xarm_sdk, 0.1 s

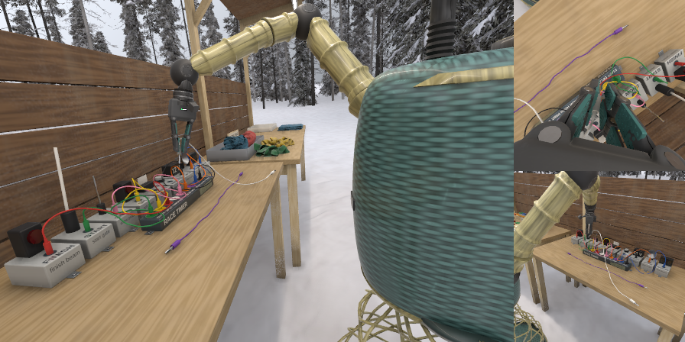R 721 -133 252, 15 17 -97, 74 64 22, 12. Base. Camera 251 591 368, 28 -92 -26, -96 -26 -9
arm.set_servo_cartesian([721.5, -132.7, 252.4, 167.1, -2.0, 131.3])
arm.set_gripper_position(95)
base.move(0.0, 0.0, 0.0)

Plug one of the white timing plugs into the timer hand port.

arm.set_servo_cartesian([753.6, -154.1, 251.1, 169.3, 6.5, 135.9])
arm.set_gripper_position(0)
